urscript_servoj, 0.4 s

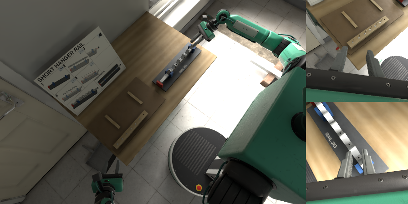R joints 8 54 -8 99 -91 69 -54, 557 -391 112, 33 60 -73, 88 -48 -1, 20. L joints -21 46 32 122 -93 77 -41, 439 423 199, 49 -54 -68, -74 -67 0, 40. Torso joints 723. Base. Camera 297 324 1006, 22 -27 -94, -77 -63 0
servoj([0.1416, 0.9455, -0.1322, 1.7195, -1.5826, 1.2124, -0.9420]) # right
rq_move(209) # right
servoj([-0.3673, 0.8096, 0.5638, 2.1320, -1.6234, 1.3421, -0.7086]) # left
rq_move(162) # left
set_torso([0.723])
set_base([0.000, 0.000, 0.0000])

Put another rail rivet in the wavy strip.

servoj([0.2066, 0.8502, -0.2655, 1.8789, -1.7456, 1.1936, -0.7495]) # right
servoj([-0.3670, 0.8101, 0.5647, 2.1321, -1.6224, 1.3427, -0.7083]) # left
set_base([0.000, 0.000, -0.0004])
